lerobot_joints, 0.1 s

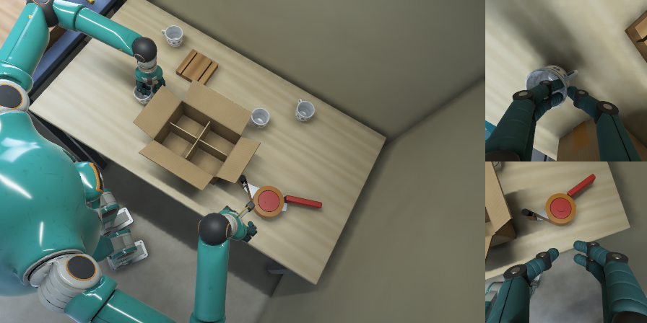R joints 57 73 -17 125 -110 99 -52, 483 -292 980, 41 0 -91, 25 -96 12, 22, tips 0 -20 146, 12 19 146, -12 19 146. L joints 69 74 -56 110 -96 86 33, 442 290 833, -5 0 -100, 95 -31 -5, 3, tips 0 9 146, 12 -11 147, -12 -12 147. Torso joints 439. Base. Camera 322 -362 1991, 23 22 -95, 87 -47 11
{"right_j1.pos": 56.7, "right_j2.pos": 72.6, "right_j3.pos": -17.2, "right_j4.pos": 125.1, "right_j5.pos": -109.9, "right_j6.pos": 99.1, "right_j7.pos": -52.0, "right_grip.pos": 18, "right_thumb_x.pos": 0.0, "right_thumb_y.pos": -20.0, "right_thumb_z.pos": 145.6, "right_index_x.pos": 11.5, "right_index_y.pos": 19.3, "right_index_z.pos": 146.3, "right_middle_x.pos": -11.5, "right_middle_y.pos": 19.3, "right_middle_z.pos": 146.3, "left_j1.pos": 69.3, "left_j2.pos": 74.5, "left_j3.pos": -56.1, "left_j4.pos": 110.2, "left_j5.pos": -96.1, "left_j6.pos": 86.1, "left_j7.pos": 33.2, "left_grip.pos": 3, "left_thumb_x.pos": 0.0, "left_thumb_y.pos": 9.1, "left_thumb_z.pos": 145.9, "left_index_x.pos": 11.5, "left_index_y.pos": -10.8, "left_index_z.pos": 146.9, "left_middle_x.pos": -11.5, "left_middle_y.pos": -11.6, "left_middle_z.pos": 146.8, "t1.pos": 438.9, "forward.pos": 0.0, "left.pos": 0.0, "turn_left.pos": 0.0}

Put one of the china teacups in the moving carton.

{"right_j1.pos": 56.6, "right_j2.pos": 72.6, "right_j3.pos": -17.1, "right_j4.pos": 125.1, "right_j5.pos": -109.9, "right_j6.pos": 99.1, "right_j7.pos": -52.0, "right_grip.pos": 18, "right_thumb_x.pos": 0.0, "right_thumb_y.pos": -20.3, "right_thumb_z.pos": 145.7, "right_index_x.pos": 11.5, "right_index_y.pos": 19.5, "right_index_z.pos": 146.2, "right_middle_x.pos": -11.5, "right_middle_y.pos": 19.5, "right_middle_z.pos": 146.2, "left_j1.pos": 72.2, "left_j2.pos": 76.2, "left_j3.pos": -54.2, "left_j4.pos": 111.5, "left_j5.pos": -92.5, "left_j6.pos": 89.6, "left_j7.pos": 30.1, "left_grip.pos": 0, "left_thumb_x.pos": 0.0, "left_thumb_y.pos": -16.9, "left_thumb_z.pos": 128.9, "left_index_x.pos": 11.5, "left_index_y.pos": 11.2, "left_index_z.pos": 135.9, "left_middle_x.pos": -11.5, "left_middle_y.pos": 10.4, "left_middle_z.pos": 135.8, "t1.pos": 439.0, "forward.pos": 0.1, "left.pos": -0.2, "turn_left.pos": 0.0}
